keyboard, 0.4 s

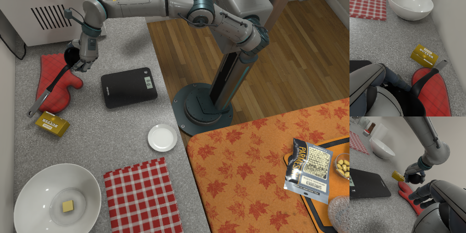R -82 676 810, -22 94 -27, -58 -35 -74, 93, tips 15 -10 122, 21 103 119, 4 105 123, -13 105 119, -28 102 98. L -336 700 552, -77 64 7, -32 -47 82, 57, tips 16 -13 122, 21 -84 123, 4 -85 123, -12 -79 120, -28 -81 107. Camera 849, 7 90 42, 100 -8 0

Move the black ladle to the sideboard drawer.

L> a9 f28 s1 i1 q1 l1 x15
